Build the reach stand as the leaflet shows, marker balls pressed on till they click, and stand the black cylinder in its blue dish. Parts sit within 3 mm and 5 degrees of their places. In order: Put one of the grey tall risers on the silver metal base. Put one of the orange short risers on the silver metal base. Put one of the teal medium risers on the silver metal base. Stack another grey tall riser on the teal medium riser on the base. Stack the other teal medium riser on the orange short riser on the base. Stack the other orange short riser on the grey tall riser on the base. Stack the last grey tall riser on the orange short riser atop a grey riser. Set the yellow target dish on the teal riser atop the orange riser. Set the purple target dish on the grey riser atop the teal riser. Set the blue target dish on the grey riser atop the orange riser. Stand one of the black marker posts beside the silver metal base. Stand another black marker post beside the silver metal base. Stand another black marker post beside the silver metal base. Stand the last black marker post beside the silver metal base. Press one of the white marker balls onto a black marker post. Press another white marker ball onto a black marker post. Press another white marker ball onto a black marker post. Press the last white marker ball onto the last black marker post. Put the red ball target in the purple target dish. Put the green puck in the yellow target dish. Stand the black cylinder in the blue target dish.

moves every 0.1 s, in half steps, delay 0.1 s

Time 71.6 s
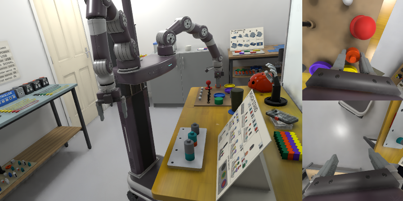C522 R445599457500600500600500500094e449474475 L620648651500600500532500595041e584534632

L463440430
L454464411499500502500
L451480406
L452488404
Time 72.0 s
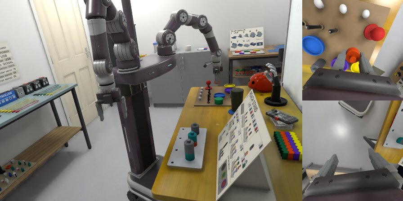C522 R445599457500600500600500500094e449474475 L613635637501600501532499595041e582517623

L450490401
L450490401
L450490403
L448490403
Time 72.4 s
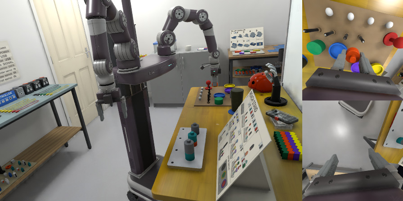C522 R445599457500600500600500500094e449474475 L603633616501600501532499595041e580510610

L449490401
L450490401
L450490401
L450492401
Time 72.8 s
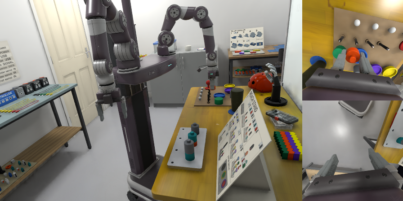C522 R445599457500600500600500500094e449474475 L592631594500600501532499595041e576505594

Re501500498 L448492403e462492427
L448490403496500501500e460490429
L447490400e464490428
L449490401e460492429
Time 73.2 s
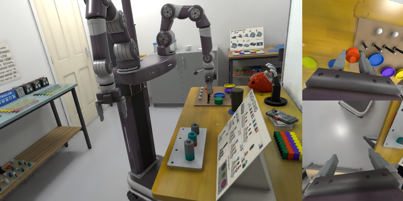C522 R445599457500600500600500500094e449474475 L581629573501600501532499595041e567503578

L450490403e452496435
L448490403
L449490401
L450488401
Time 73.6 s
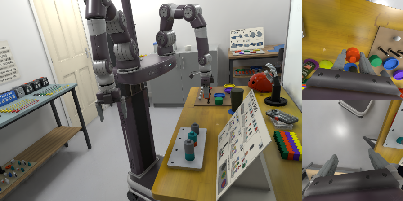C522 R445600457500600500600500500094e449474475 L570627551501600501532499595041e557502563

L448488403
L448488403
L450490403
L450490403
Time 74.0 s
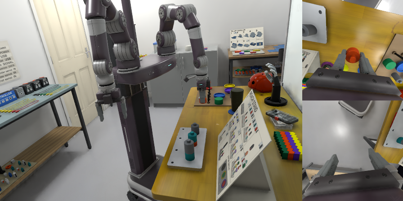C522 R445600457500600500600500500094e449474475 L559625530501600501532499595041e547502551

L450488403
L449490405
L451494406
L453502408
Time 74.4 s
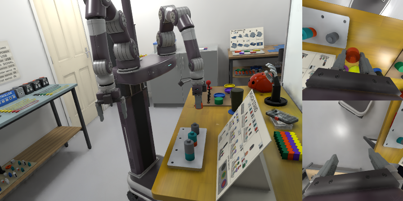C522 R445600457500600500600500500094e449474475 L549623508501600501532499595041e538505541

L462522427
L473540449
L485538471
L493524488498500501500
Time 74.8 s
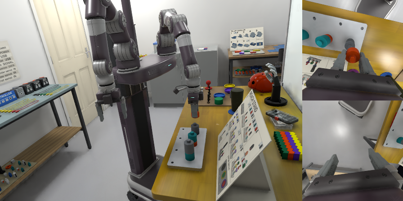C522 R445600457500600500600500500094e449474475 L541628492501600501532499595041e533514533

L497510495
L499502502
hold
hold
